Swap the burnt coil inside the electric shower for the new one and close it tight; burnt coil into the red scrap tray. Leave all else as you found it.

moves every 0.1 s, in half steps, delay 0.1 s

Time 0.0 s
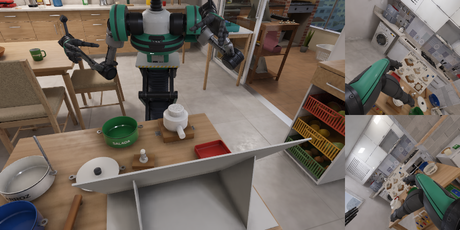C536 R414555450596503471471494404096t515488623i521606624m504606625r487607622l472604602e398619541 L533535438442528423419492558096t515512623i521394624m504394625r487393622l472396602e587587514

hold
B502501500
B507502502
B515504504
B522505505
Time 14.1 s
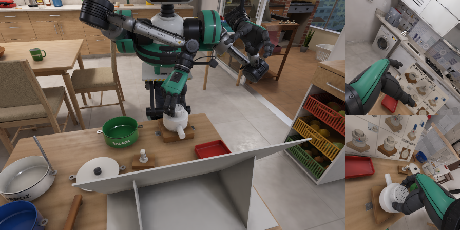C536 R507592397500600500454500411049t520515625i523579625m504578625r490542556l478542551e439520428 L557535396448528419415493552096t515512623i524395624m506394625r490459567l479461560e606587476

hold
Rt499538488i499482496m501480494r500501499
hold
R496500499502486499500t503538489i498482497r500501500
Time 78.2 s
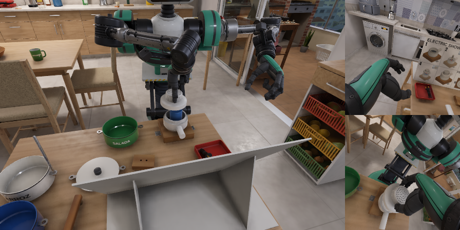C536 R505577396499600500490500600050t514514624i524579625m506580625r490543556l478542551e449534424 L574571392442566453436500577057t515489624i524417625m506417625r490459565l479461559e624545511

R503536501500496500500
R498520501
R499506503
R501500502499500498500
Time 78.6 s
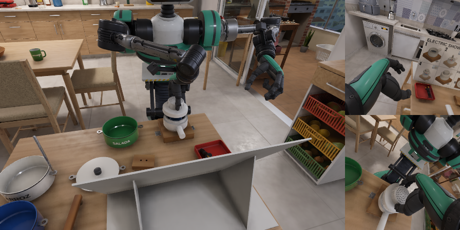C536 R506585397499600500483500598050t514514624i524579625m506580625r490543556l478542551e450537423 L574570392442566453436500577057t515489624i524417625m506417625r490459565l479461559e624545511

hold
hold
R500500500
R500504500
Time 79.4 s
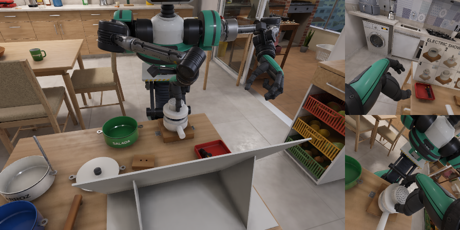C536 R506587397500600500483500598050t514514624i524579625m506580625r490543556l478542551e450538423 L574570392442566453436500577057t515489624i524417625m506417625r490459565l479461559e624545511

R500510500t503526495i497488498m500488498
R498508501
R498508501
R500508500
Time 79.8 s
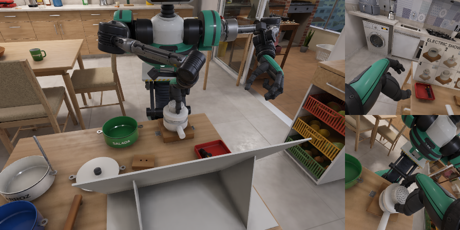C536 R506589397500600500483500598051t515514624i523579625m506580626r490543556l478542551e450539423 L574570392442566453436500577057t515489624i524417625m506417625r490459565l479461559e624545511

R501508502
R501508502
R500508500
R500506500
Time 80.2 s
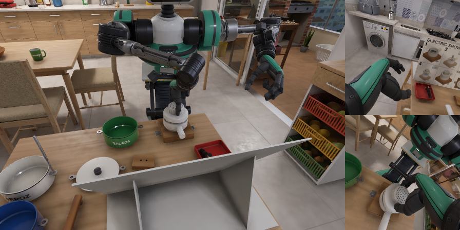C536 R506591397500600500483500598051t515514624i522579625m506580626r490543556l478542551e450540423 L574570392442566453436500577057t515489624i524417625m506417625r490459565l479461559e624545511

Rt501527495i499487498
hold
hold
R501506502501544502500e468498498
R501508502499590503500
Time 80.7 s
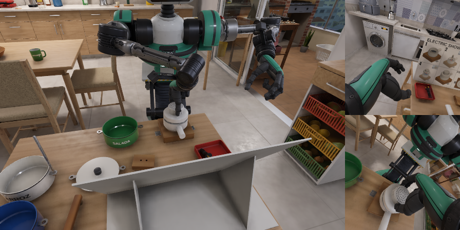C536 R506591397500600500486500599051t515514624i523579625m507580626r490543556l478542551e450540423 L574570392442566453436500577057t515489624i524417625m506417625r490459565l479461559e624545511

R498508501499612503500e398494502
R498508501500614500500e388488511
R500510500500614500500e387482522
R500510500499614503500e398476529
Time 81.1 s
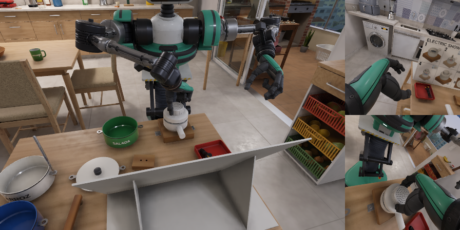C536 R506591397500600499561501580050t513514624i523579625m507580625r490543556l478542551e431538423 L574570392442566453436500577057t515489624i524417625m506417625r490459565l479461559e624545511

R499510498499614503500e411466535
R497510499499612503500e428450542
R497512499498606501500t503528494m500487497e455436542
R497512497498600501500i499487498e487412544
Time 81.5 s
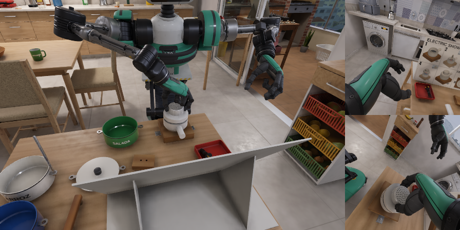C536 R507590397499600500599501511050t513514624i523579625m507580625r490543556l478542551e413530430 L574570392442566453436500577057t515489624i524417625m506417625r490459565l479461559e624545511

R497512497499594503500t503529494e528388548
R497510497499588504500i499486498m499486497e575364557
R494510496499584504500
R492508494499576503500e627388572
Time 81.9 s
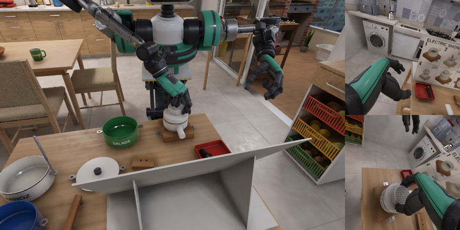C536 R507591397501600500585499448050t513514624i524578625m507580625r490543556l478542551e417507441 L574570392442566453436500577057t515489624i524417625m506417625r490459565l479461559e624545511

R490508495499564503500e594436551
R490508495499558504500e571464536
R490508495499556504500t503527495i498488499m500487498e561478524
R490508495499572504500e544496505
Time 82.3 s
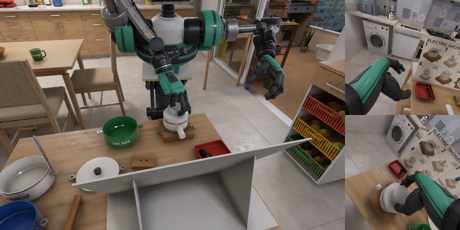C536 R508591398501600500554500416050t515514624i524579625m507579625r490543556l478542551e437491453 L574570392442566453436500577057t515489624i524417625m506417625r490459565l479461559e624545511

R492508496499596504500e527518474
R492508496499610503500t499527494i498487498m499488498e523540448
R492508496499612503500e526558433
R493506498499612504500e532574424
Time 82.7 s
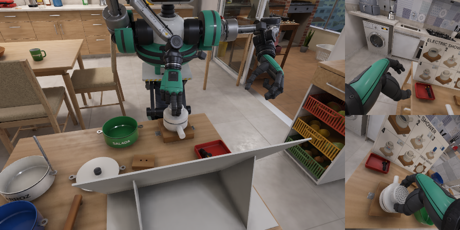C536 R507591397501600500488500401050t516513624i524578625m508579625r490543556l478542551e444493449 L574570392442566452436500577057t515489624i524417625m506417625r490459565l479461559e624545511

R496506499499614504500e534588424
R496506499499614504500t500527495i498489499m499490498e535600428
R494506500501612504500i498490499e541590447
R494506502501580504500t502526495
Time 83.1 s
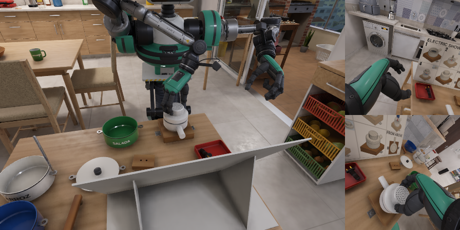C536 R507591397501600499419500441050t514513624i524578625m507579626r490543556l478542551e450510434 L574570392442566453436500577057t515489624i524417625m506417625r490459565l479461559e624545511

R494506502501536502500
Rt502525496
R494504502501502502500
hold
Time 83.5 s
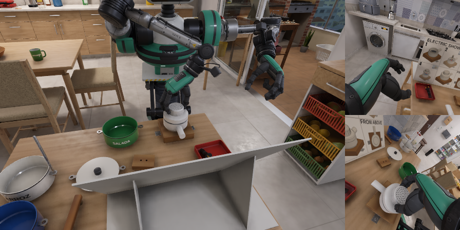C536 R507591397501600500407501463051t514513624i524578625m507579626r490543556l478542551e455517431 L574570392442566453436500577057t515489624i524417625m506417625r490459565l479461559e624545511

R498500501500500500500t502526495
hold
R498500501
hold
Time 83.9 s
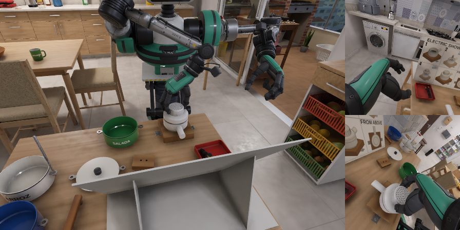C536 R507591397501600500407501463051t514513624i523578625m507579626r490543556l478542551e455517431 L574570392442566453436500577057t515489624i524417625m506417625r490459565l479461559e624545511

hold
R500500500500500500500
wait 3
R496502501500502500500t502516498i499494499m500493498
R494506502501504502500t500503500i500499500m500499500
R494506502501504502500t500499500i500501500m500501500
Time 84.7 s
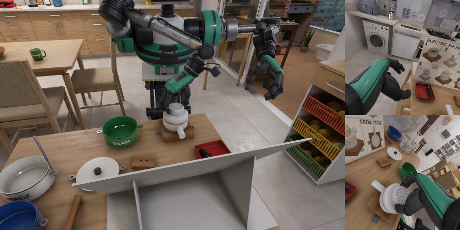C536 R507591397501600500407500464051t514513624i523578625m507579626r490543556l478542551e455517431 L574570392442566453436500577057t515489624i524417625m506417625r490459565l479461559e624545511

R494504502501496502500t500499500i500502500m500502500
R496504501502458499500t500499500i500502500m500503500
R498502501501414497500t499499500i500503500m500503500
R498500501501392497500t499499500i500503500m500503500
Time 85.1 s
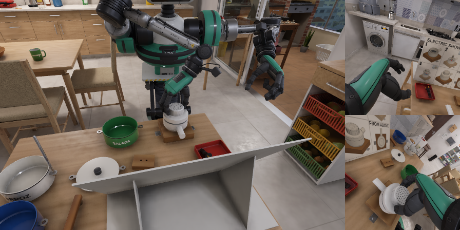C536 R507593397500600501416500446057t514509624i524580625m507582626r490543556l478542551e453517431 L574571392442566453436500577057t515489624i524417625m506417625r490459565l479461559e624545511

R498498501501388497500e403496500
R498500501501388497500
R500502500503388497500t501501500i500501500r500498502l500498502
R503502501503388497500r500498504l501498502e396514515
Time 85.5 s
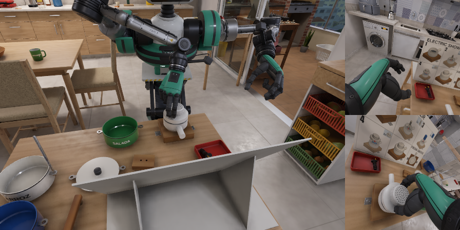C536 R506592397499600500481500402060t513508624i523583625m507584625r490543556l478542551e434515431 L574570392442566453437500577057t515489624i524417625m506417625r490459565l479461559e624545511

R501502502503388497500
R501504504503394497500l501500501e417530516
R501504502503402497500m500501500l500500501
R503504501503408497500
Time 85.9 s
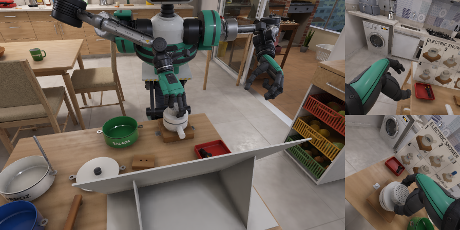C536 R506592397499600500556501417060t514509624i523584625m507584625r490541560l479540554e414519434 L574570392442566453436500577057t515489624i524417625m506417625r490459565l479461559e624545511

R502504499503414497500
R503504501503418497500e475570487
R503504503503414497500i501499501m500501501e488600477
R501504502505408496500e504606473
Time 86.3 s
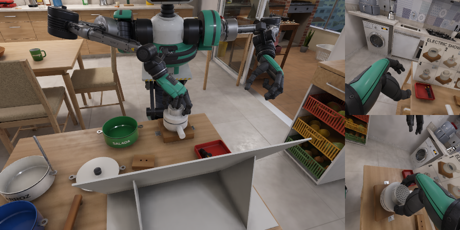C536 R507592397499600499594500466060t514509624i523584625m506584625r490541560l478540554e406530434 L574570392442566453436500577057t515489624i524417625m506417625r490459565l479461559e624545511

R498504501506402498500i501499500
R501504502504394499500
R503504503504390499500
R503502501504388499500i499500500m501502501e596524465
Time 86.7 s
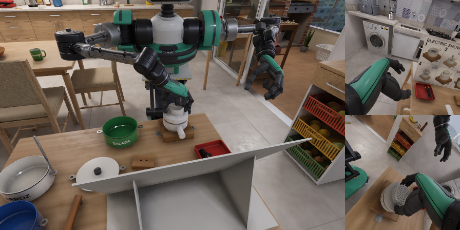C536 R506592397500600499593501537059t514509624i524583626m506583625r490541560l478540554e411547428 L574570392442566453436500577057t515489624i524417625m506417625r490459565l479461559e624545511

R500502500504386499500
R500500500504386499500e615494477
R501500502504386501500t501501500m500500499r500499506l501499506
R501498502503388501500t501509500i500496500m500495499r500500505l501499505e613480497
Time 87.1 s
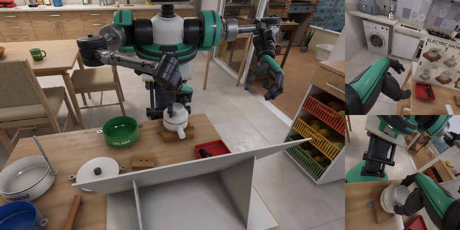C536 R506592397501600500536500593060t514509624i523583626m507585626r490541560l478540554e432550422 L574570392442566453436500577057t515489624i524417625m506417625r490459565l479461559e624545511

R503498501503408501500t502519498i500491499m499490498r500500501l501500501e590472504
R503498501500450500500t501531494i499485498m499485497r500500497
R501498502500482500500t502536490i499482497m500482495r500500497
R499498503501494502500r500500497l501500498
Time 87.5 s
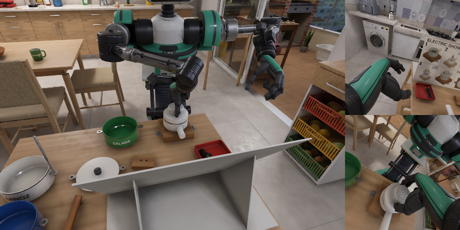C536 R507592397501600500484500599050t517514624i524580625m505580625r490540562l479540557e449545422 L574570392442566453436500577057t515489624i524417625m506417625r490459565l479461559e624545511

R499498503501518502500t500537490i498481497m500481495r500500497l500500498
R499500503499562503500t500536490l500500498e450504495
R499502503499596503500t501533491i498483497m500483495r500501497l500500498
R501502502498610501500t501528494i498486498m500486497l500501498e394498505
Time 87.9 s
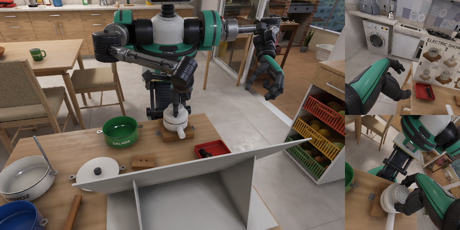C536 R506592397499600500512501599050t515515624i524579625m506580625r490540559l479540554e445546422 L574571392442566453436500577057t515489624i524417625m506417625r490459565l479461559e624545511

R501502502498612501500t502524495i499489498m500488497r500501498l500501498
R501504502498612501500t502521496i498491499m500489498r500501498l500501498e390490523
R500504500498612501500t502519497i499492499m500490498
R497504499498614501500t502518497m500491499r500501499l500501499e407466539
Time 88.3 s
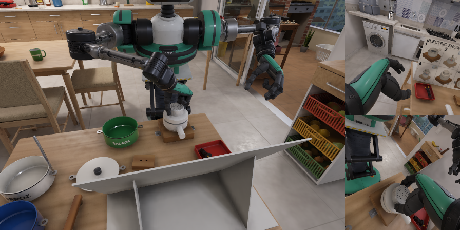C536 R506592397499600500581501559050t514514624i524578625m506580625r490542557l478541552e423545424 L574570392442566453436500577057t515489624i524417625m506417625r490459565l479461559e624545511

R497504499498608501500t503521497i499491499m500490499r500502499
R497504499499598503500t503526496i498489499m500488498e452440534
R497506499499590503500t504530494i498486498m500485497
R497506497497584503500t504530493e500422525
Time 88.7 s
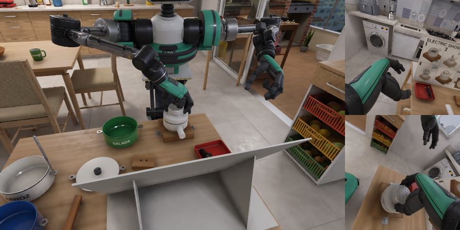C536 R507592397500600501599500487050t514514624i524579625m506580625r490543556l478542551e408536431 L574571392442566453436500577057t515489624i524417625m506417625r490459565l479461559e624545511

R495504497497580505500
R495504497497580505500
R495506497497584505500t503528494e523474499
R495504497497588505500t502527494i497486498m500486497e527512481
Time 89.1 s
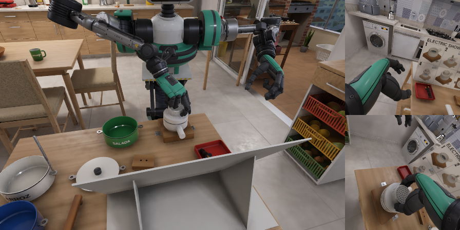C536 R507592397501600500576499435050t516515624i525579625m506580625r490543556l478542551e409521436 L574570392442566453436500577057t515489624i524417625m506417625r490459565l479461559e624545511

R495504497499594504500t502525495i497487498
R495504497500604506500t502523495i498488498m500487497
R495502497498610507500t501522496m500488498e601470480
R495502497498612507500i498488499
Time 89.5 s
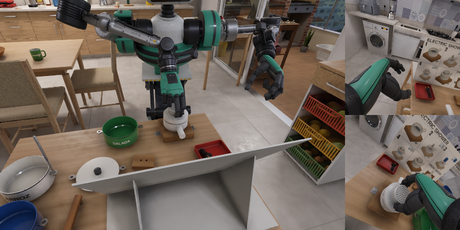C536 R507592397502600501515500401050t517514625i524579625m506580625r490543556l478542551e418520432 L574570392442566453436500577057t515489624i524417625m506417625r490459565l479461559e624545511

R495502497498614507500t499523496e608494484
R496500499499612504500
R496500499499612504500e597510494
R496500499499612504500e586512499
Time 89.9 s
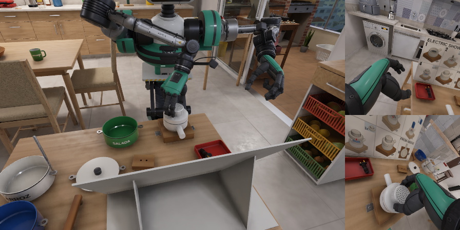C536 R507593397501600500437501422050t517513625i524578625m506579625r490543556l478542551e440519429 L574571392442566453436500577057t515489624i524417625m506417625r490459565l479461559e624545511

R496500501499590504500
R496500501499548503500
hold
hold
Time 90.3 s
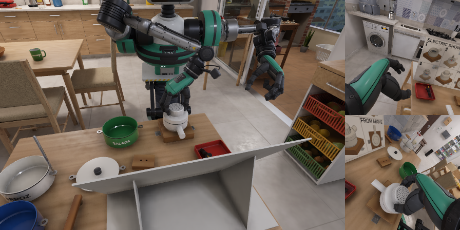C536 R507593397500600499407500464050t516513625i524578626m506579625r490543556l478542551e453522429 L574571392442566453436500577057t515489624i524417625m506417625r490459565l479461559e624545511

hold
R498498501500500500500
hold
Rt500526495i498490498
hold
R498498501500500500500
